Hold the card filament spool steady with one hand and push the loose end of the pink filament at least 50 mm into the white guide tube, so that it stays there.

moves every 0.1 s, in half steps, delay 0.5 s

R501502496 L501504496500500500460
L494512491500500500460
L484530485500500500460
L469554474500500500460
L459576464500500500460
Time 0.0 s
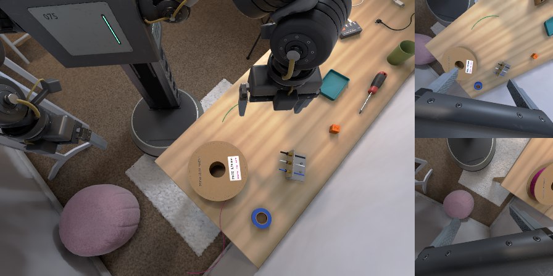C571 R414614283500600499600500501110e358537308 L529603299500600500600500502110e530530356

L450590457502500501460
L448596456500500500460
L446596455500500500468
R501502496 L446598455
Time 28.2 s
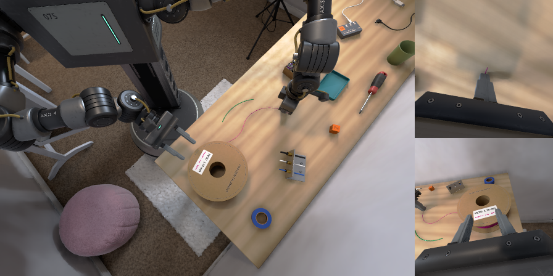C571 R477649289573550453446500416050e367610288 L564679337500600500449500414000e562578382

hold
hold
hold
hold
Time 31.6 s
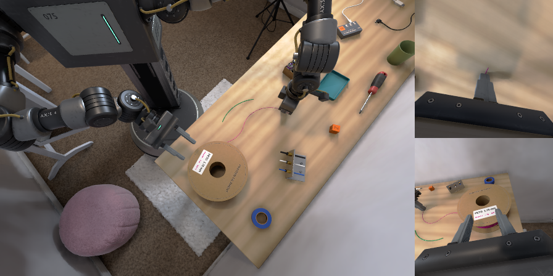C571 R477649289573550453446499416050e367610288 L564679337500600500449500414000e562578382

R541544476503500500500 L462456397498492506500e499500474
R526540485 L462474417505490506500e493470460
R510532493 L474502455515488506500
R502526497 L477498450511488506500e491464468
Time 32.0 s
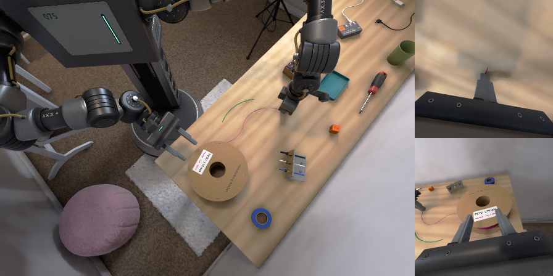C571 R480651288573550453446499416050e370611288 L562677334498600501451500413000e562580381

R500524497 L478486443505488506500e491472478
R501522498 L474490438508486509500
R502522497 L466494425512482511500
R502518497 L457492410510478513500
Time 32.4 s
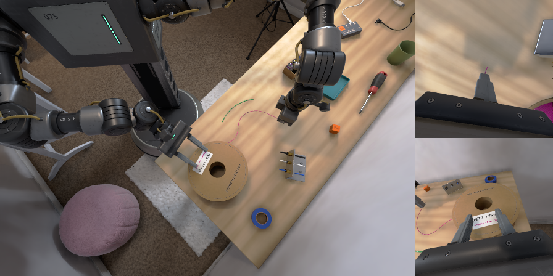C571 R486658285573550454446500416050e374613290 L556672322493600503457500410000e562582371

L452480397505476514500
L461480406502480514500
L474488421503484512500
L498502443501488508500
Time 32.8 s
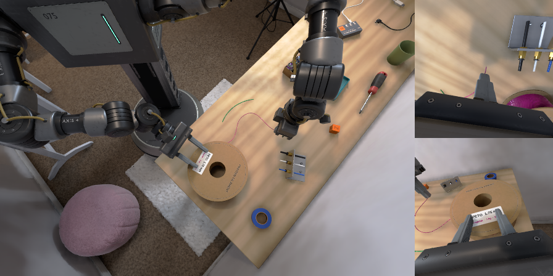C571 R486661285573550454446500416050e374615291 L548667306486599506467500406000e556572354

L518512466500494503500
L524514485
L516510492
hold
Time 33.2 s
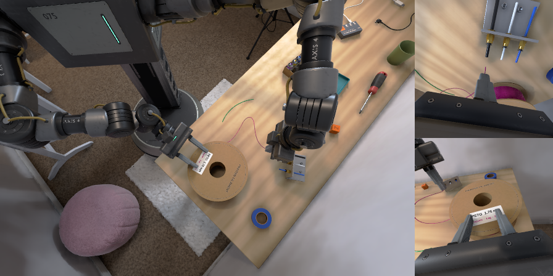C571 R486661285573549453446500416050e374615291 L540664290477597506477500403000e548570337

hold
L508502493
L512502491
L512504491
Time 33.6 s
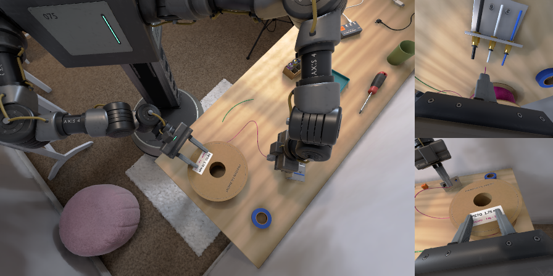C571 R486661285573549453446500416050e374615291 L543666286476597505480500402000e547571333

L509504492
hold
hold
hold
hold
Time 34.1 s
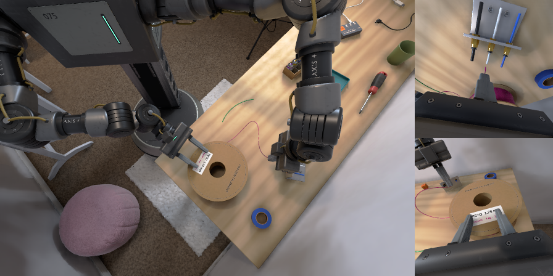C571 R486661285573549453446500416050e374615291 L543666286476597505480500402000e546571333

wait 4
L506502495
L508502496
L512504494
L515504494
L512504494
L508504496
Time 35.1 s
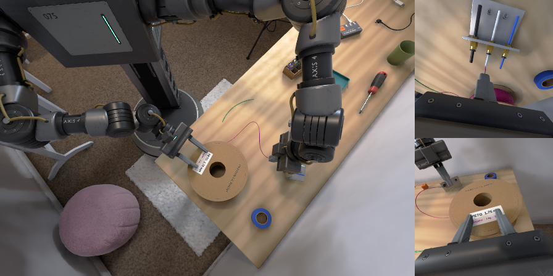C571 R486661285573549453446500416050e374615291 L544666286476597505480500402000e546572333

hold
hold
hold
hold
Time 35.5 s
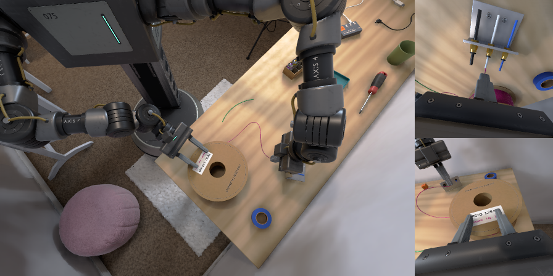C571 R486661285573549453446500416050e374615291 L545666286476597505480500402000e546572332

hold
L509504494
L515504494
L518506493
L515504494
L510504493
L508502493500498500540
L505502494500498500540
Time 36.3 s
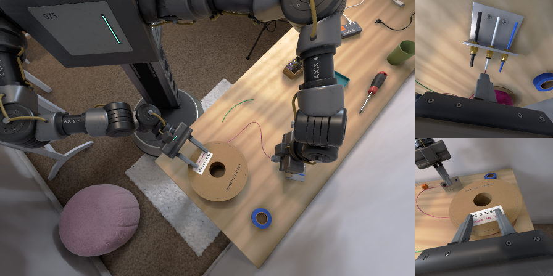C571 R486661285573549453446500416050e374615291 L547666286476597505480500402000e546572332

L504502495500500500540
L504502495501500498532
hold
L505502494
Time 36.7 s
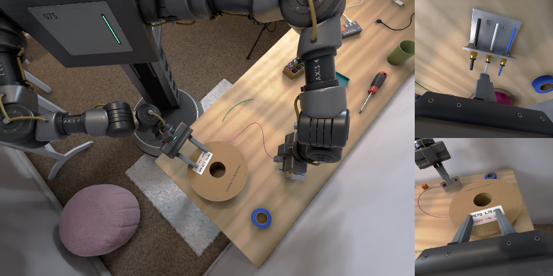C571 R486661285573549453446500416050e374615291 L548666285476597505480500402000e546573332

hold
hold
hold
hold
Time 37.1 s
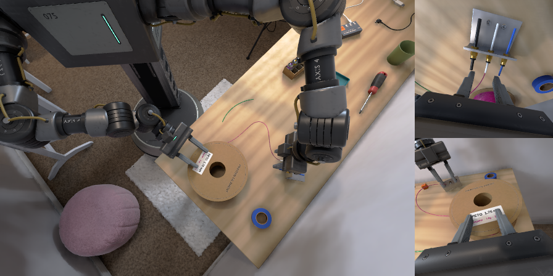C571 R486661285573549453446500416050e374615291 L548666286476597505480500402044e546572332

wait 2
L502502497500506500490
L501502498500516500500
L500500500500526500500
L499498502500534500500
L498498503500538500500
L498498503500540500500
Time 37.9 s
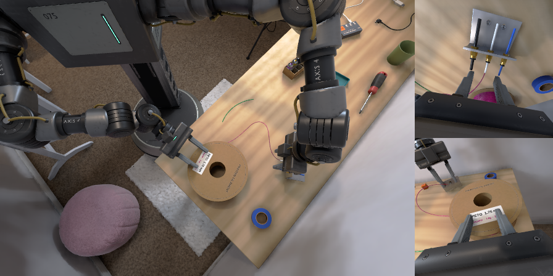C571 R486661285573549453446500416050e374615291 L548666286476597505478500402044e546572331

L498498503501540498500
L498496503501540498500
L498498503500538500500
L499498502500540500492
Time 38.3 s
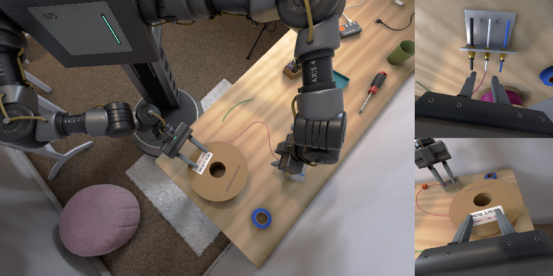C571 R486661285573549453446500416050e374615291 L547666287478597510458500409034e543570329

L499498504500540500500
L499496504501540498500
L497494508501540498500e510462540
L494492511500540500492e510458543
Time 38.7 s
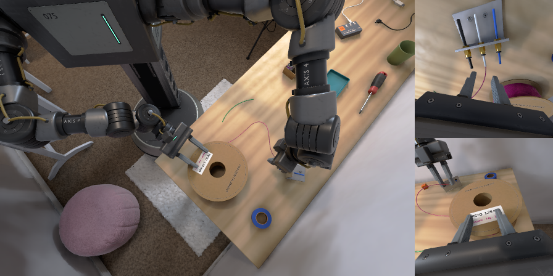C571 R486661285573549453446500416050e374615291 L545665289482597516432500427034e540567326

L495492514500538500500e512454547
L495492516500538500500
L494492518500538500500
L496490519500536500500
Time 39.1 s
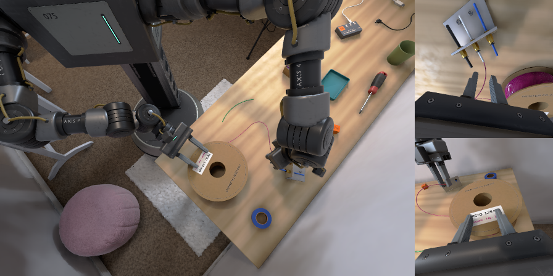C571 R486661285574549453446500416050e374615291 L544663291488597520414500449020e537564324

L498492516500528500500
L500496510501518498500
L502500501501510498500
hold
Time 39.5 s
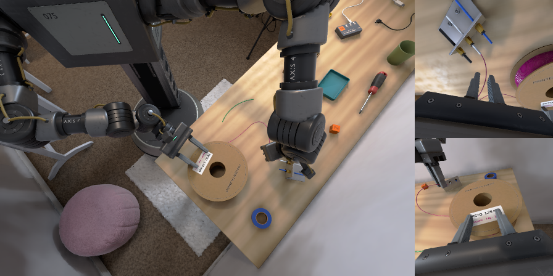C571 R486661285573549453446500416050e374615291 L542661295493597522404500471018e536559326

hold
L504502495500498500482
hold
hold
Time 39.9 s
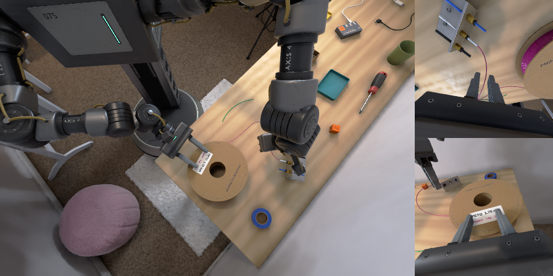C571 R486661285573549453446500416050e374615291 L542660298497597523401500486018e535556327

hold
hold
hold
hold
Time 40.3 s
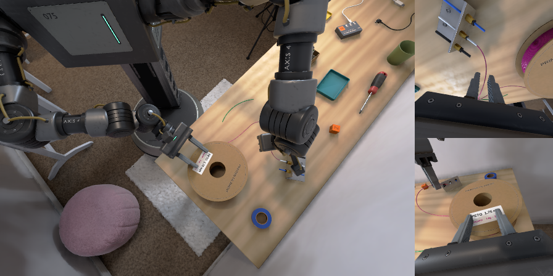C571 R486661285573549453446500416050e374615291 L542660298497597523401500485007e535556327

hold
L502504491504494501500
L501506488506484502500
L500508483509474502500
L500508480510468503500
L503510480510464503500
L504512478510462503500
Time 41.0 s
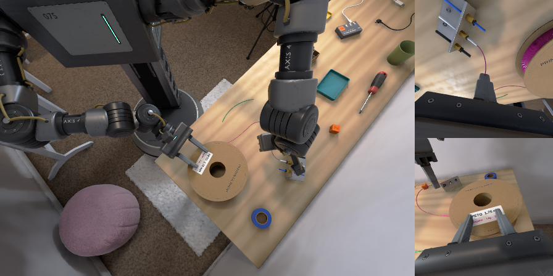C571 R486661285573549453446500416050e374615291 L542660298496597523401500484000e535556327

L506514479506460502500
L507514478503460502500
L508514479502460501500
L510514480500460500500
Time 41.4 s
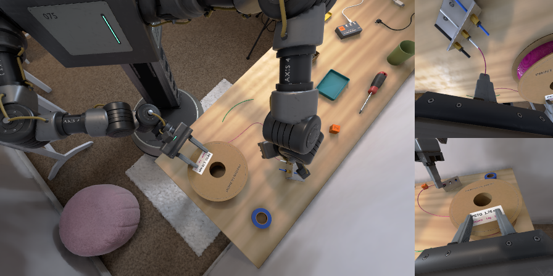C571 R486661285573549453446500416050e374615291 L541661295489595528407500465000e533560322

L512514481498460496500
L513514480496460495500
L514514481496462495500
L516514482495466494500
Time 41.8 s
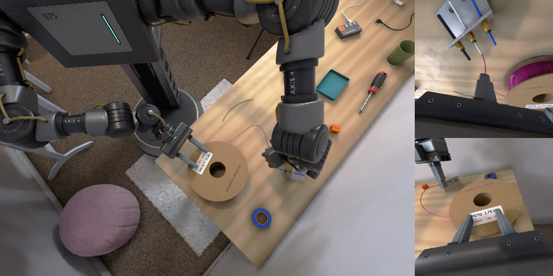C571 R486661285573549453446500416050e374615291 L541663292480594527419500441000e535566321

L515510484495474494500
L511508488496482495500
L507506490498490499500
hold
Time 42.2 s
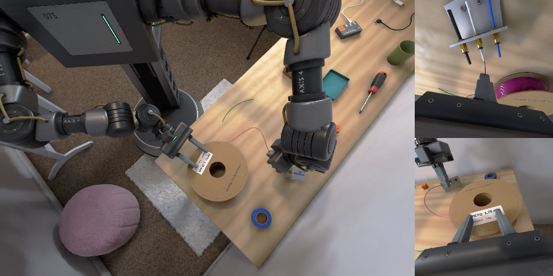C571 R486661285573549453446500416050e374615291 L543666289476595518441500420000e540569324

hold
hold
hold
L504502495501500498530
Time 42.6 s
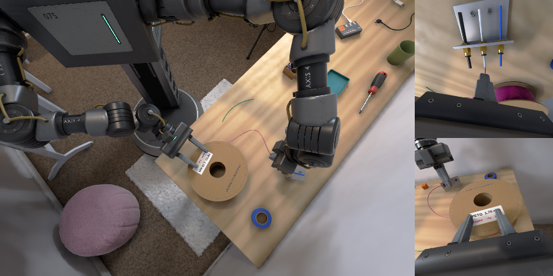C571 R486661285573549453446500416050e374615291 L544667288477596513450500413000e542571327

hold
L505502494
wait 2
L505502496500498500500
hold
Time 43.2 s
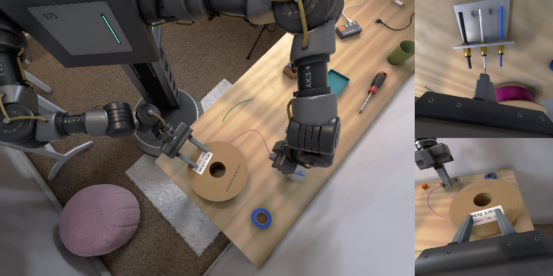C571 R486661285573549453446500416050e374615291 L544667288477596513450500414008e542570327

hold
L506492492
L511472488
R501502496 L512446491
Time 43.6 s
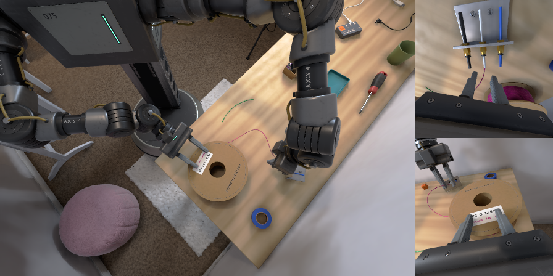C571 R486661285573549453446500416050e374615291 L545667288477596513450500413030e542570327

R501486496 L507424498
R498460499502500501500 L495412506
R493436502 L484412515
R485428506 L481424518e517440580
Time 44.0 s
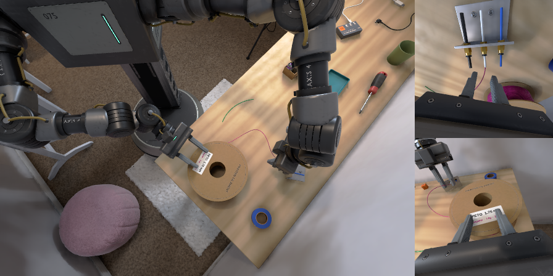C571 R486661285573549453446500416050e374615291 L545663287477596513450500413030e542569328

R479432512 L485444514
R479446512 L494468505
R485462506 L498488499
R492480501
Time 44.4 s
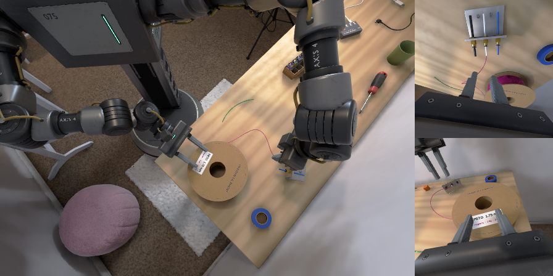C571 R485653285573550454447500415050e373612290 L544648289477597512450499413030e540559332

hold
R500504497
hold
hold
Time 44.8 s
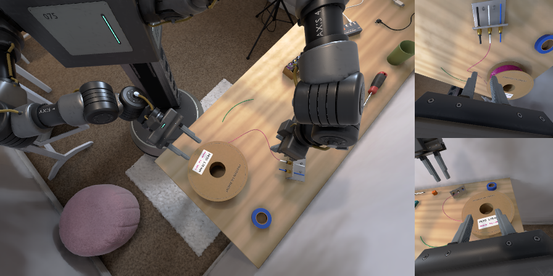C571 R481641288573550454447500415050e371606288 L542640292477597513450500413030e540554336

R502506497
hold
hold
hold
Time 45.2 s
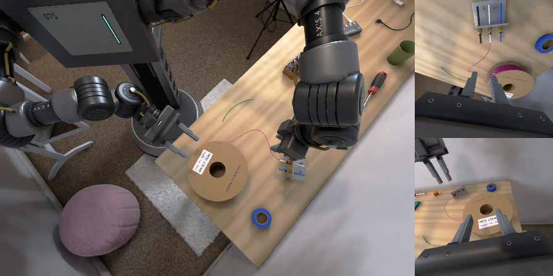C571 R480639289573550454446500416050e371605288 L542640292477597513450500413030e540554336

hold
hold
hold
hold
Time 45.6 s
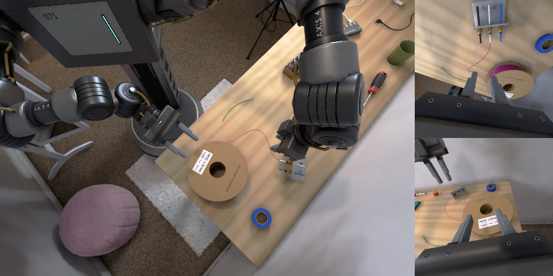C571 R480639289573550454446500416050e371605288 L542640292477596513450500413030e540554336

hold
hold
hold
hold
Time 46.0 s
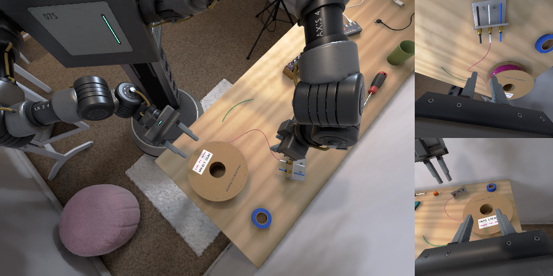C571 R480639289573550454446500416050e371605288 L542640292477596513450500413030e540554336

done
